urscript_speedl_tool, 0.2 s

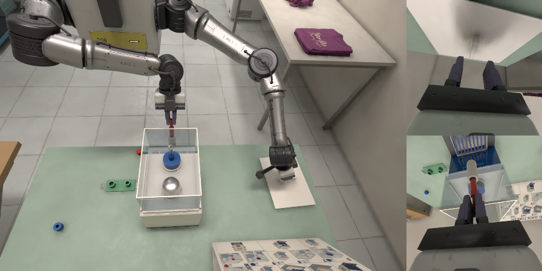R -64 568 470, 3 94 -35, 100 0 7, 9. L 409 781 393, 47 88 6, -12 -1 99, 42. Base. Camera 877, 7 81 58, 100 -8 0

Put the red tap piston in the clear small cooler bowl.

speedl(in_tool([0.005, 0.001, 0.017, 0.00, 0.00, 0.00]), a=5) # right
rq_move(254) # right
speedl(in_tool([0.000, 0.000, 0.000, 0.00, 0.00, 0.00]), a=5) # left
rq_move(141) # left
set_base([0.000, 0.000, 0.00])
